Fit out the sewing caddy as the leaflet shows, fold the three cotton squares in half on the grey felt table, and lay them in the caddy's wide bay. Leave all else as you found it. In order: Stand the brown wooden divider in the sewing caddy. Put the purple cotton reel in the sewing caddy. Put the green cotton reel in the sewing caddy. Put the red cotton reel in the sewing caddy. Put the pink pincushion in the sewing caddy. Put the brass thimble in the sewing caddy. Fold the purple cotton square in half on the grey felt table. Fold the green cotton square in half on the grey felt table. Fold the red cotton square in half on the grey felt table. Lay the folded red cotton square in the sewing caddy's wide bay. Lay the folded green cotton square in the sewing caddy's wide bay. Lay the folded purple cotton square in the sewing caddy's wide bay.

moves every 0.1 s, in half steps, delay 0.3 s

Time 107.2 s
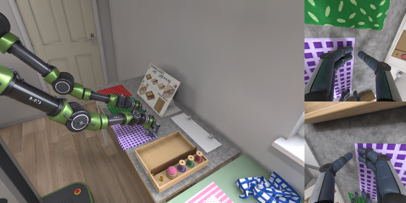C534 R505703464530594517418534453013t500485646i512514647m488515647e420614394 L481703505530594517582466547012t500515646i512486647m488486647e378614467

R385478427505500491500 L380476436505500491500i500499499m500499499
R372482418506500489500 L366482428506500489500
R366486415506500489500 L360486427506500489500
R364486414506500489500 L356486425506500489500
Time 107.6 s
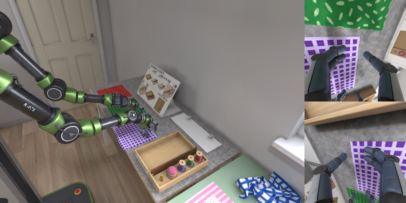C534 R498698459531593518419536454043t500470646i512530647m488530647e408623383 L474698501531593518581464547043t500529646i512470647m488470647e363622462

R370488417506500489500 L362488426506500489500
R379498424507500490500 L373498432507500490500
R396512435508500488500 L394512443508500488500
R422536451509500487500 L418536458509500487500
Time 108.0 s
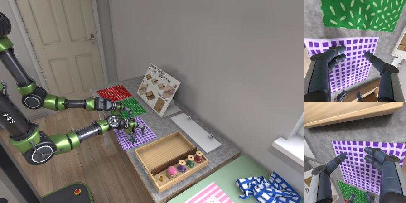C534 R477695446536591521421542455044t500469646i512530647m488530647e388630364 L452695490536591521579458545044t500531646i512470647m488470647e336630454

R444552464508500484500 L442552468508500484500
R462560478507500486500 L462560478507500486500
R475552487506498488500 L474554484506502488500
R486534493 L487534491
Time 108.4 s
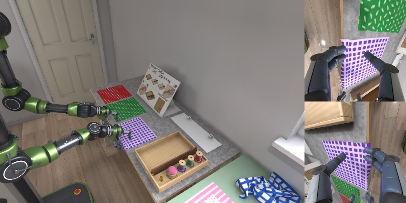C534 R460696435542588524424548457044t500469646i512530647m488530647e375630348 L434696480542587525576452544044t500531646i512470647m488470647e316630451

hold
hold
hold
hold
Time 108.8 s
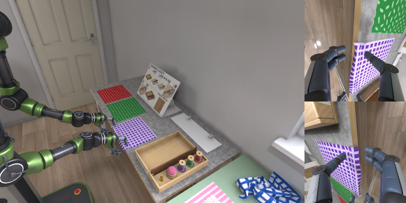C534 R455705433548583527428555458044t500469646i512530647m488530647e374629345 L429705478548583528572445541044t500531646i512470647m488470647e313629452

R498476499t500503500i500497500m500497500 L498476499499500502500t500497500i500503500m500502500
R504452502498500504500t500511500i500489500m500489500 L504452502498500504500t500488500i500511500m500511500
R523430516497500505500t500513500i500488500m500488500 L525430513497500505500t500487500i500512500m500512500
R549426532496500507500t500513500i500488500m500488500 L551426527496500507500t500488500i500512500m500512500
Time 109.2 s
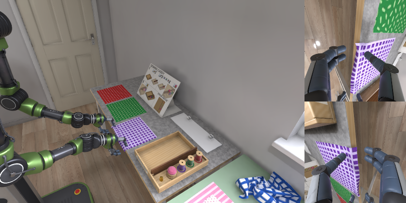C534 R455706433548583528428556459044t500469646i512530647m488530647e374629345 L429705478548583528572444541044t500531646i512470647m488470647e313629452

R583444557496500507500t500505499i500496499m500496499 L589444546i500505500m500505500
R612470574t500512495i500490497m500490497 L620470560495500504500i500505500m500505500
R632490584497500505500t500503499i500498499m500498499 L640490573497500505500t500495498i500503499m500503499
R639498588497500505500t500509497i500493498m500493498 L646500578497500505500t500499500i500503500m500503500
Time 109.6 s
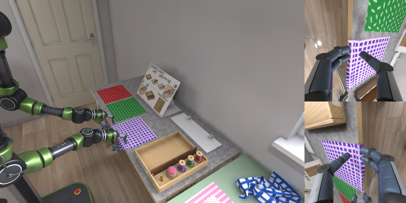C534 R458697434546585526427553458021t500481646i512519647m488519647e374629345 L432697479546585527573447542020t500519646i512481647m488481647e313629452

R636502584t500496502i500501501m500501501 L641504575497500505500
R626506579498500504500t500501500i500498500m500498500 L630506570
R613514570t500495503i500502502m500502502 L614514562t500501500
R598522560 L599522556
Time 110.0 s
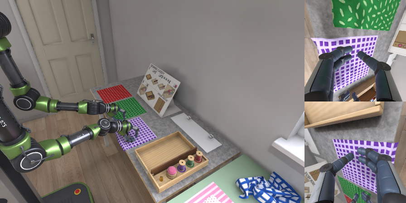C534 R477694447543587525425550457007t500489643i512513645m488513645e386630362 L452694489543586525575450543011t500513645i512485646m488485646e333630454

R578530545t500497501 L578530545
R556532531 L555532533
R531534518 L531534518499500502500
R513530509 L515530506
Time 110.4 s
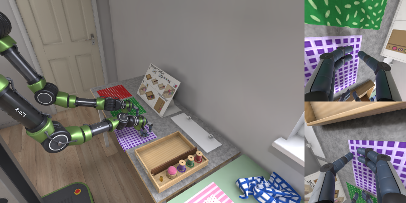C534 R497696459542587524424548457010t500486645i512513646m488514646e403625379 L472697500542587525576451543012t500515646i512486647m488486647e357625460

R501522503 L503520499
R499510502 L501510498
R504502502 L504504502i500499500
R510500507 L511502506
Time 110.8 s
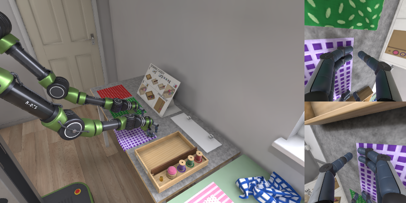C534 R504702463542588524424548457012t500485645i512514647m488514647e414619389 L480702505542588524576452544012t500515646i512486647m488486647e371618464

R517500511i500502500 L517502511m500498501
R520502513m500502500 L519502512i500497501m500497501
R521502511 L519502512
R518500509i500503501m500503501 L517500511i500496502m500496502
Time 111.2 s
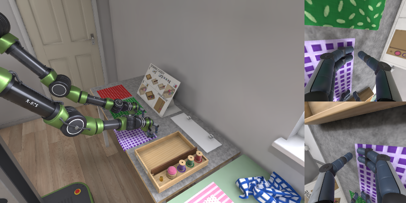C534 R505703463542587524424549457011t500485645i512513646m488513646e416617391 L481704505542588524576452543010t500515646i512488646m488488646e374616465

R512500506
R507498504i500503502 L504498505i500496502m500495502
R501484498i500503502 L496486503i500496502
R496470495t500497500i500506501m500506501 L494470499t500502500i500493502m500493502
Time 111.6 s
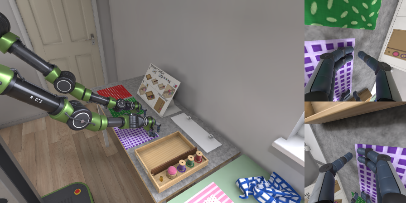C534 R508704465542587524424548457011t500485645i512513646m488513646e422612396 L484704507542588524576452544010t500515646i512488646m488488646e382611467

R480462487t500488501i500516501m500516501 L478464491501500498500t500511500i500484501m500484501
R458460476t500484500i500517500m500516500 L458460476t500516500i500483500m500483500
R429466459i500511499m500511499 L428466460t500513500i500489499m500489499
R401472439i500504499m500504499 L398470445i500496499m500496499
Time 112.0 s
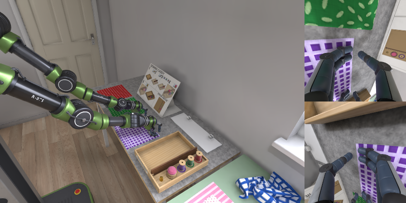C534 R509703466542588524424548457014t500484645i512516647m488515647e421613395 L485703508541588524576452544014t500515646i512484647m488484647e380612467

R380478427501498498500t500498500 L377478434501500498500
R367482417 L363482425
R363484413501500498500 L357484424501500498500
R361484412 L355484423
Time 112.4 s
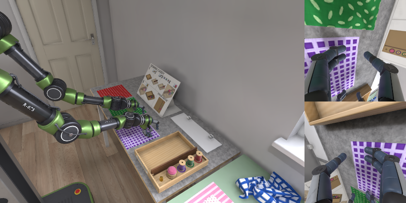C534 R501697461542587524424548457044t500469645i512530647m488530646e408623383 L477698503542587524576452544043t500530646i512470647m488470647e363622462

R366488415 L360488427501500498500
R376496422501500498500 L370496433
R398514436 L392512444501500498500
R424536451502500496500 L419536456501500498500
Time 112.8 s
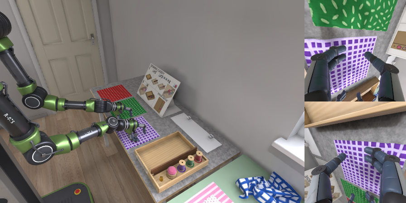C534 R480695448543587525424549457044t500469646i512530647m488530646e388630364 L455695491543587525575451543044t500531646i512470647m488470647e336630454

R448552466 L446552470502500496500
R466560478 L465560480
R480550487501500498500 L481550488
R489532494 L489532494
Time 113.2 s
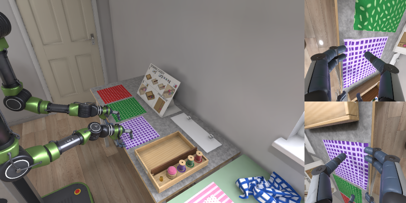C534 R462696437544586525425550457044t500469646i512530647m488530646e376630349 L436696482544586525575450543044t500531646i512470647m488470647e317630451

hold
hold
hold
hold
